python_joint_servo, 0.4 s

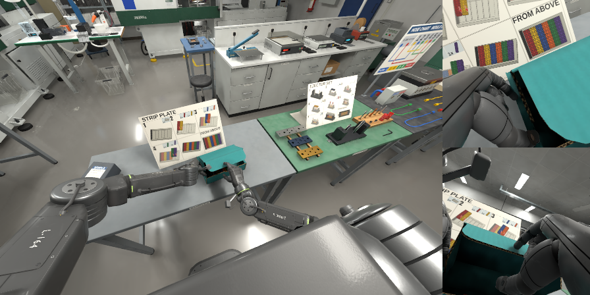R joints -5 37 -45 101 -90 -45 139, 461 -159 132, 80 26 -54, 59 -23 77, 29, tips 13 11 105, 13 67 105, 5 36 63, -8 34 55, -18 32 50. L joints 65 11 -111 77 19 -47 122, 530 -62 77, 4 -38 -92, -99 -12 0, 33, tips 15 -8 104, 13 -70 105, 5 -36 62, -8 -34 55, -18 -33 50. Torso joints 913. Base. Head -19 50. Camera 120 -24 730, 61 -21 -77, -33 -95 0
right.servo_j([-0.083, 0.640, -0.787, 1.767, -1.569, -0.793, 2.418])
right.gripper.move(0.029)
right.move_thumb(0.013, 0.011, 0.105)
right.move_index(0.013, 0.067, 0.105)
right.move_middle(0.005, 0.036, 0.063)
right.move_ring(-0.008, 0.034, 0.055)
right.move_little(-0.018, 0.032, 0.050)
left.servo_j([1.137, 0.189, -1.945, 1.352, 0.328, -0.818, 2.136])
left.gripper.move(0.033)
left.move_thumb(0.015, -0.008, 0.104)
left.move_index(0.013, -0.070, 0.105)
left.move_middle(0.005, -0.036, 0.062)
left.move_ring(-0.008, -0.034, 0.055)
left.move_little(-0.018, -0.033, 0.050)
torso.move(0.913)
base.move(0.000, 0.000, 0.000)
head.move(-0.332, 0.874)

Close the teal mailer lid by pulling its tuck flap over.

right.servo_j([-0.012, 0.626, -0.738, 1.793, -1.420, -0.708, 2.287])
right.gripper.move(0.028)
left.servo_j([1.112, 0.168, -1.952, 1.311, 0.305, -0.807, 2.144])
left.move_thumb(0.005, -0.008, 0.104)
left.move_index(0.012, -0.070, 0.106)
left.move_little(-0.018, -0.033, 0.049)
torso.move(0.912)
head.move(-0.331, 0.874)
